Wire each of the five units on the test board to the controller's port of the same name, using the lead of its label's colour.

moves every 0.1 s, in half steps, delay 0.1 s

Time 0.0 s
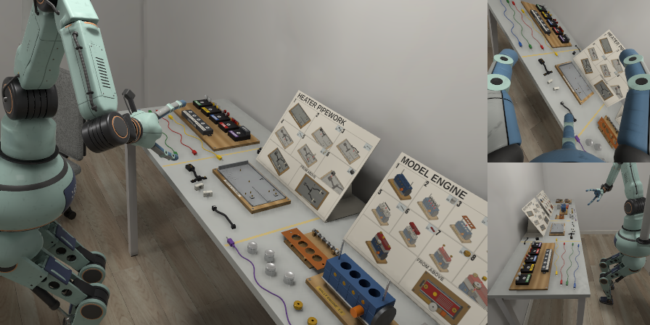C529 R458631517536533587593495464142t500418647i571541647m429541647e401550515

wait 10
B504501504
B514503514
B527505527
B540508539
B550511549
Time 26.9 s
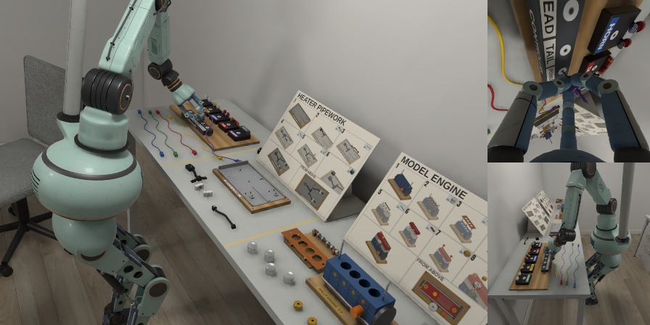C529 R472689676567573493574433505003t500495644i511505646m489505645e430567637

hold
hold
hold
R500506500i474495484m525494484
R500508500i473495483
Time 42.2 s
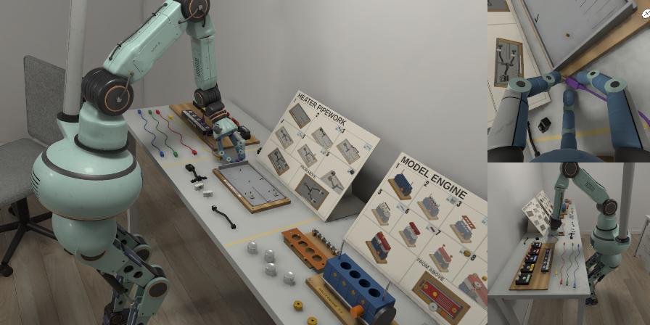C529 R513698609552573456444568547026t500479647i518511647m482510647e462569616

hold
hold
R500496500t500505500i495497500m505497500
R500494500i491495500
Rt500505500i495497500m505497500
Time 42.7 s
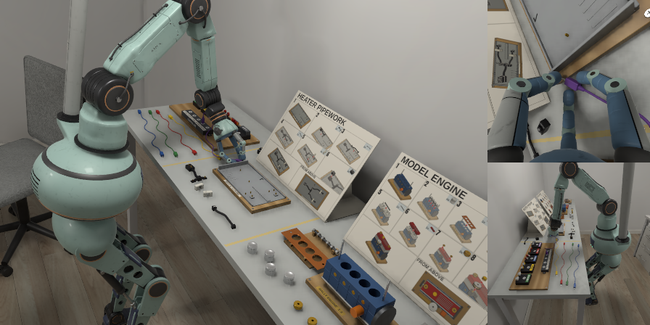C529 R513698609552573457444568547021t500482647i516509647m484509647e462569616

Rt500505500i495497500m505497500
Rt500501500i497499499m502499499
Rt500504498i492496496m507496496
Rt500508495i486492491m514493491
Rt500514492i480489486m520490487
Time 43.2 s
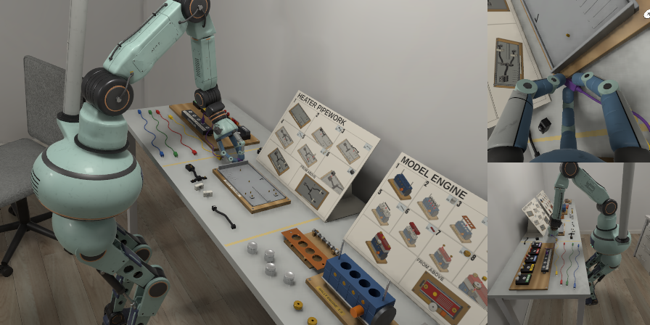C529 R513697609552573457444568547010t500488646i511506647m487505646e462568616

Rm520491488
Rt500506496m520493488
hold
Rm520494489
R500502500t500505497
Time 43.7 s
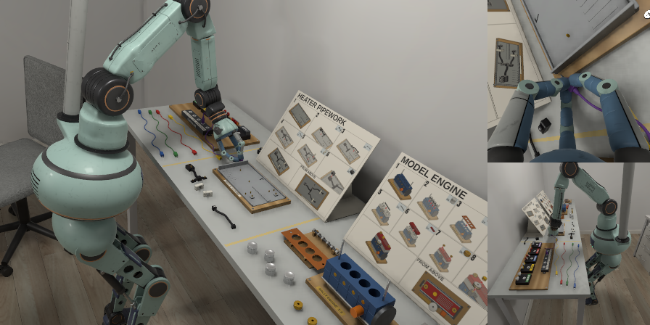C529 R513698609552573457444568547004t500494642i510503645m487502645e462568616

R500500500i481493489
R500492500m521495488
R500482500
R500468500
R500460500
R500474500
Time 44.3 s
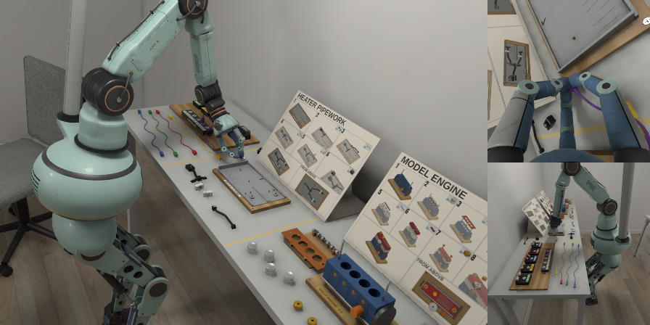C529 R513691609552573457444568547004t500494642i510503645m488502645e459564613

R500492500
hold
R500500500t500505498
R500494500503502499500m522496488
R499464506516508500500
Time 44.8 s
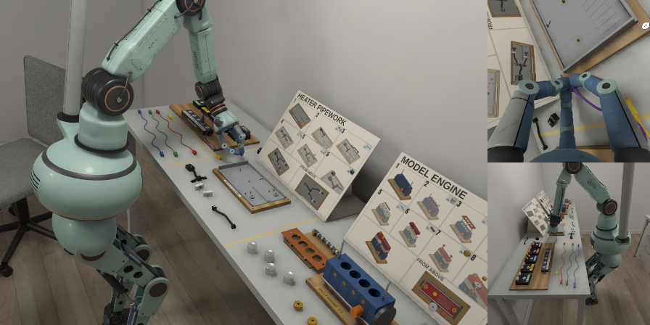C529 R513690609552574457444568548004t500494642i510503645m488502645e458563612

R500434512534514501500
R498424512544520504500i480494488
R499426513547522506500
R501432523547524506500
R500438532546524508500
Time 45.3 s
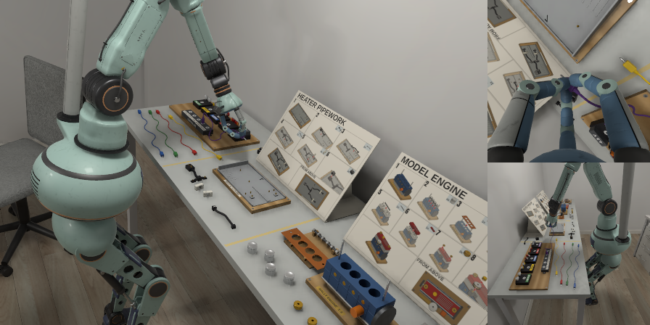C529 R513671614544588480454541579003t500494642i510503645m488503645e444546594

R500448544547524510500
R499460555546526512500m522496487
R499474564544526516500
R497486570545526518500
R496496571545528518500t500504498
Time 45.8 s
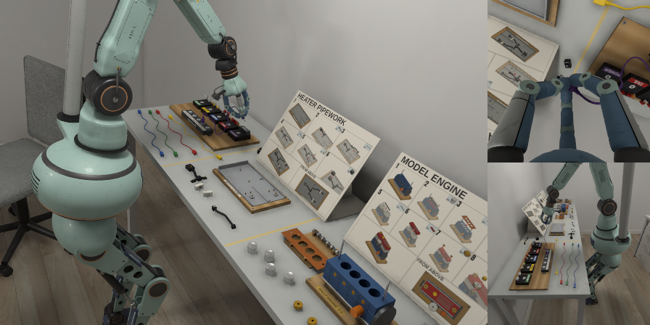C529 R512661630532594510474498596003t500494642i510503645m488503645e439543588

R496504571544528520500
R499512571542526524500
R498522568541526525500m523496487
R497534563542526528500
R495546554541524530500i479494488
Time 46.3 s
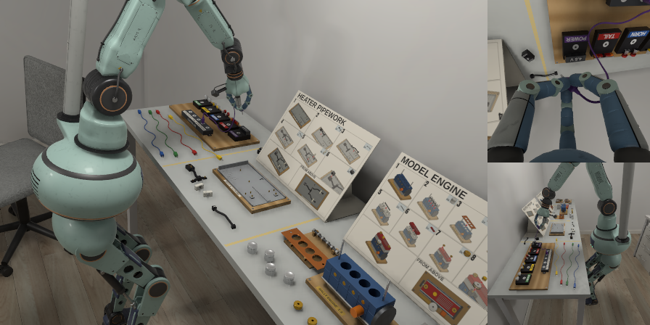C529 R512664648520591537500462593003t500494643i510503645m488503645e445545591

R498558540541524530500
R499568530538522531500
R501572523527514522500
R499566518515508511500
R497542510i479494487
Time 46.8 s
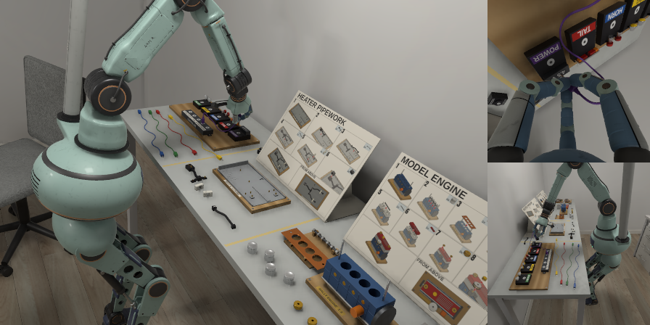C529 R512682658509579561528439575003t500494642i510503645m488503645e463559598

hold
Rt500503498
hold
hold
R502512497497500505500
R503524495497500510500m524497486
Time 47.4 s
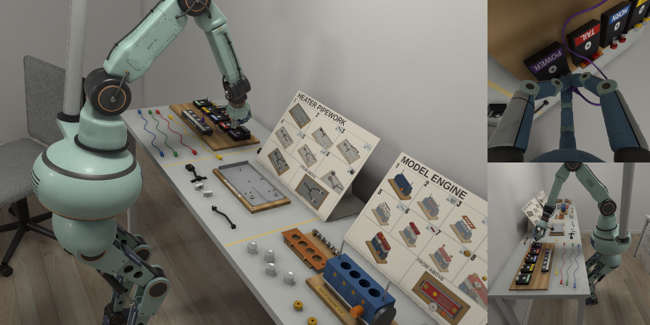C529 R511684658508579561529439574004t500494642i510503645m488503645e465561599

R504522498498500508500
R503514499
R500510500m523497487
R498510499i478494487
R500510500
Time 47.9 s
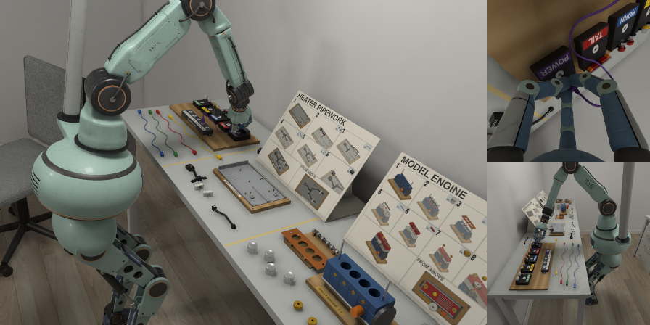C529 R512688658505580560532442575003t500494642i510503645m488503645e468564600

R500510500t500502499
R500508500i479495487
hold
hold
hold
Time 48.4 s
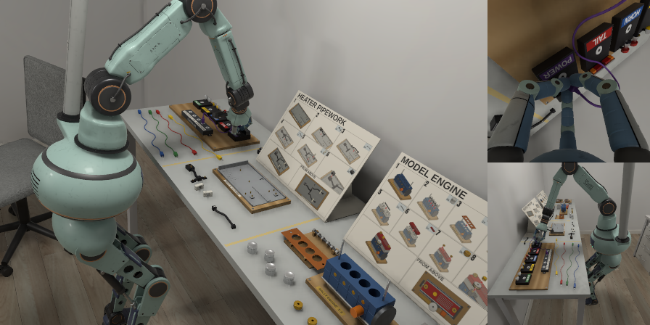C529 R512690658505580560531442575004t500494642i510503645m488504645e469565601

R499506502t500503499i477494486m524495486
R499508502
R500508500m525495485
R498508499t500502499i483494490m519496490
R497504501t500501500i494498497m507499497
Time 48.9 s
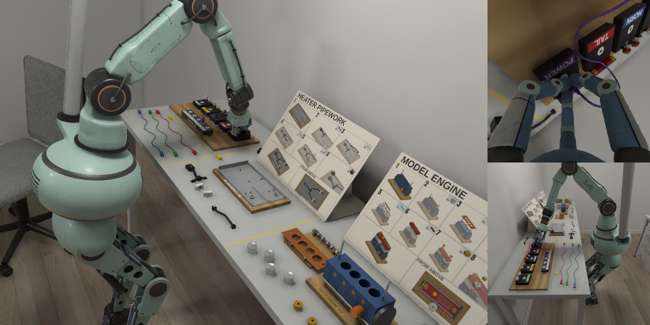C529 R512691657505580560531442575003t500494642i510503645m488504645e470566601

R499500502t500499500i501500500m499500500
Rt500497500i502502500m498501500
Rt500495500i503502500m497502500
hold
R500498500
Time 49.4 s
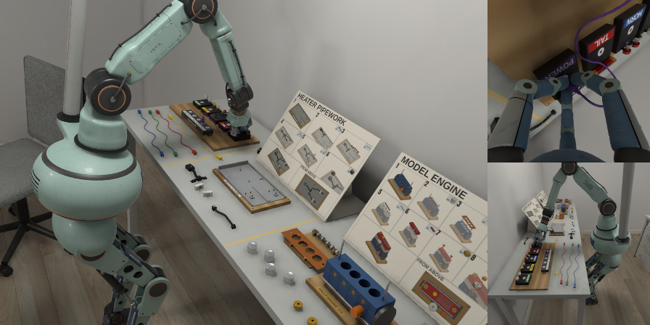C529 R512691658505580560531442575011t500490643i513505645m485505646e469565601

R500498500t500498501i501501500m500501500
R500498500498500499500t500495502i502502500m500502500
R501492503493500501500t500494503i502503501m500502501
R501482503485498503500t500495503m499502501
R500478504473498503500t500496502i501502501
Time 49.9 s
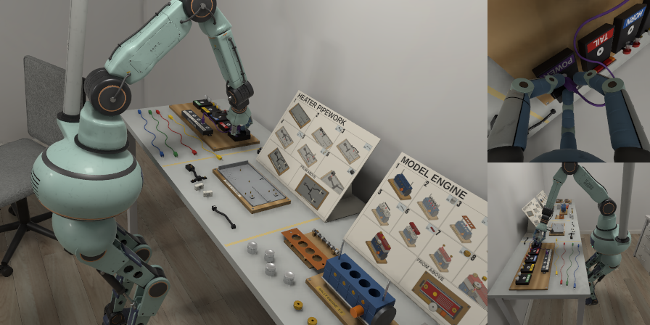C529 R512689658504583555531447578019t500483646i516508646m484508646e467564601

R501480507461500503500m500501500
R502482508457500503500
R503484506455500502500m500501500
R504488505455500502500t500505500i496498500m504498500
R504494505452502503500
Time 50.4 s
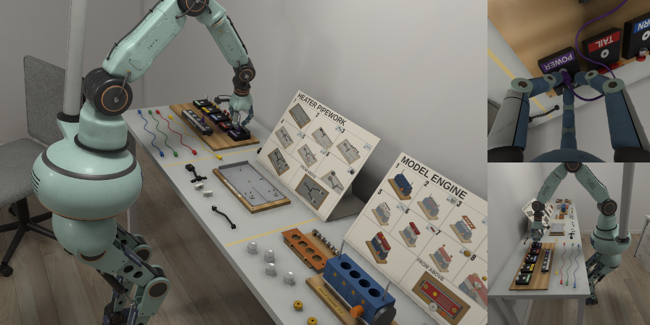C529 R512684659501597524532477592021t500481647i516509647m484509647e462562606

R503498502458502501500t500505500i495498500m504498500
R503500499475500500500t500505500i495498500m504498500
Rt500505500i496497500m504498500
Rt500505500i495497500m504497500
R500500500t500505500i495497500m505497500
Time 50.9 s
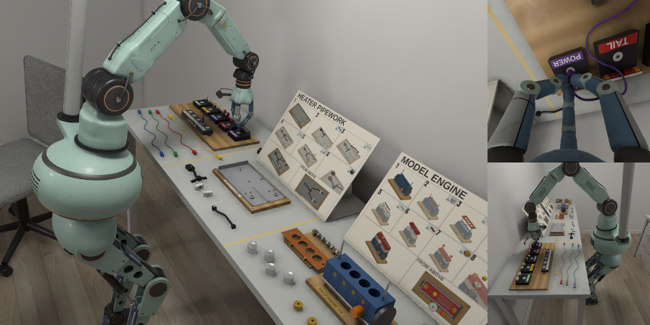C529 R513684659500600500533500595004t500491647i509505647m491505647e462566613

Rt500505500i495497500m505497500
R500502500t500506500i494497500m505497500
R500508500t500506499i498499499m502500499
R500516500t500507496i491495495m509496495
R500520500t500509495i488493493m512493493
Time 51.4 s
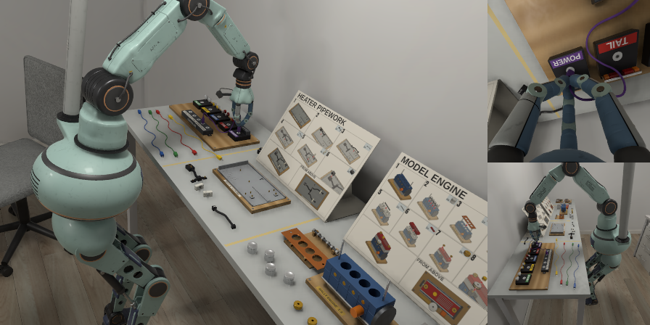C529 R513684659501600500533499595000t500495648i507505648m492505648e462566614

R500522500
R500522500
R501526498m511493494
R501528498
R500530500m512492494
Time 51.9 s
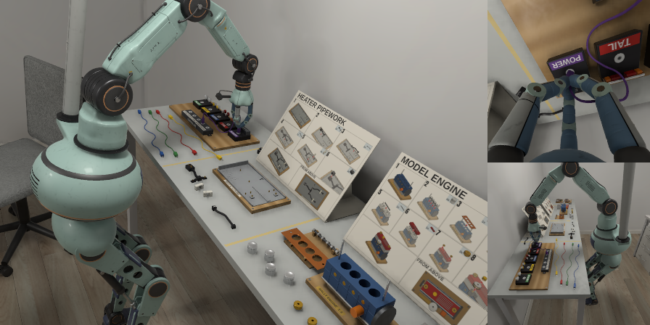C529 R513686659501600501532499595000t500495647i507503648m492505647e463568614

R500530500t500509496i486493493m513491494
Rt500510495i485493492m514491493
Rt500511495i484492491m516490492
Rt500512494i483492490m517490490
Ri482491489m518490489
R502526501t500512493i481490488m519489488
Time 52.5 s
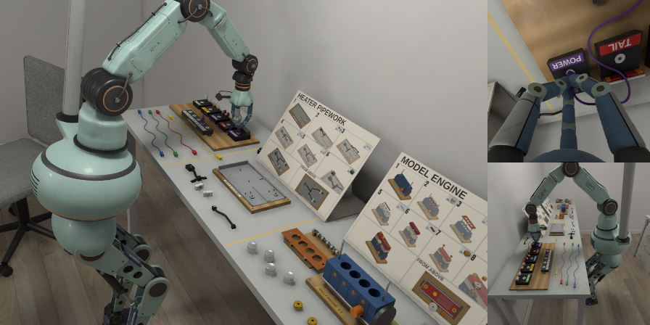C529 R512686659501600501533499595000t500497646i507503648m492504648e463568614

R502514501
R502506501m519490488
R501504503t500504497i488496493m511495493
Rt500493500i499503497m500502497
Rt500488501i505507499m494505499
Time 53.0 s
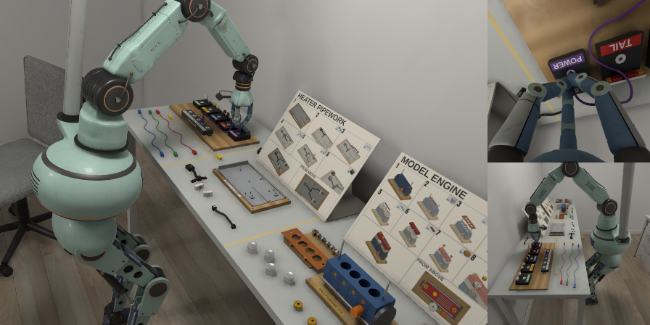C529 R512686659500600500533500595000t500496646i508501648m492502648e463568614

Ri505507499
Rt500493501m494505501
Rm497502500
Rm499501500
R501496498t500494500i505503500m496503500
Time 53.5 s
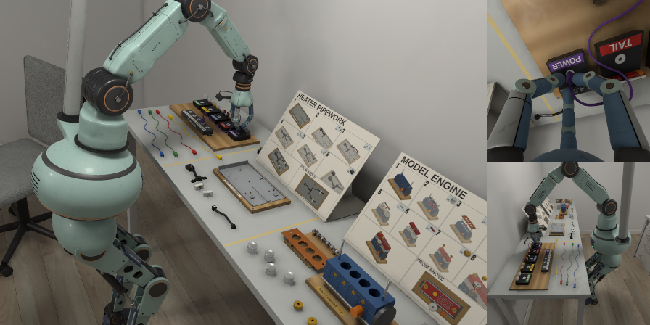C529 R512687659500600500532500595015t500485647i514508646m486508646e463568614

R501484498
R500468500
R499450502m498501500
R500446500
R500468500
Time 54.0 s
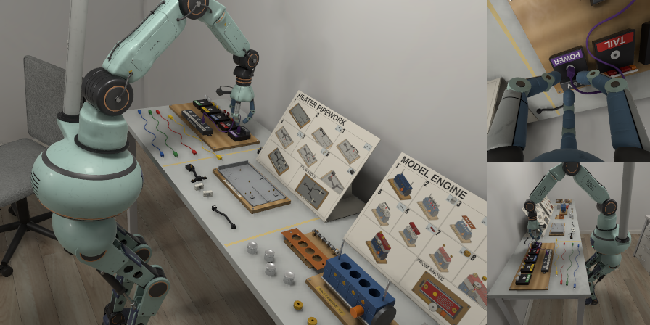C529 R513680659500600500532500595026t500479647i518511646m482510646e461564612

R500492500
hold
hold
R468476507501512507500
R439454511500526516500
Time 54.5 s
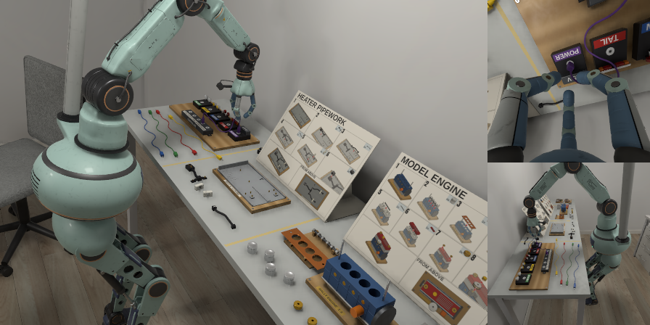C529 R512675659499600500534500594026t500479647i518511646m482511646e458561611

R424462496499536522500
R421482478499544527500
R421494465498548529500
R419502456496550528500
R419508452494550527500
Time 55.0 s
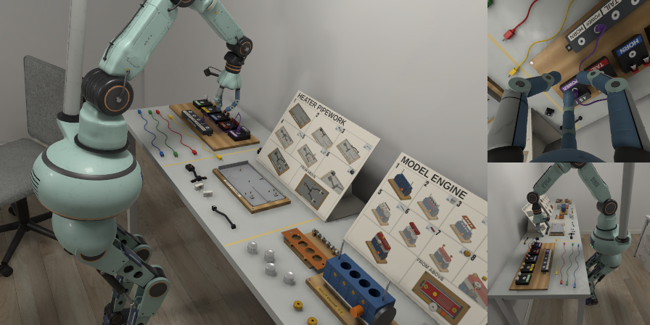C529 R492668656481598503562510578026t500479647i519511646m482511646e453555606

R419510452494550527500
R418512454493548524500
R415514459492548523500
R409516474491550525500
R410518497492550523500
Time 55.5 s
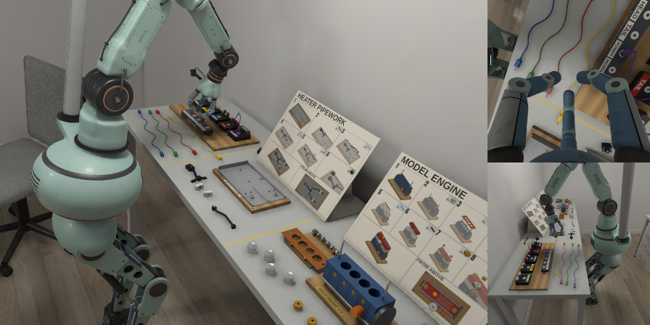C529 R469671644462592512586530541026t500479647i519511646m482511646e448549599

R419520530492550523500
R434518559492550523500
R454518582491550520500
R468516592491550520500
R476514599495550520500
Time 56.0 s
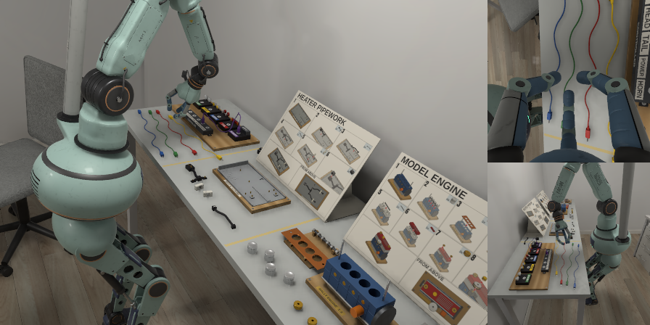C529 R448676658453584527585551490026t500479647i519511646m482511646e447552606

R481514602496550519500
R480516601496550519500
R475518601498552520500
R466522596501552519500
R455526587504548518500
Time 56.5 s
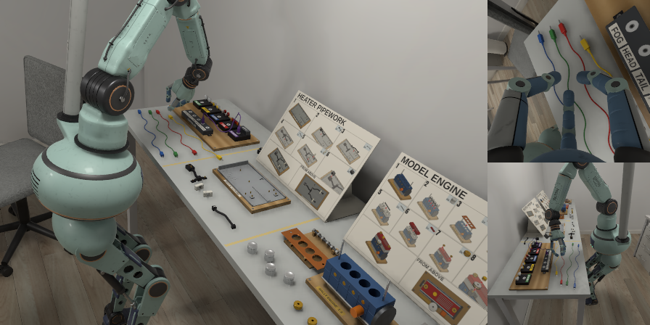C529 R441681685455576546559564451026t500479647i519511646m482511646e447559618

R449530570504534514500
R449530549503518506500
R469518526503508502500
R491506508
hold
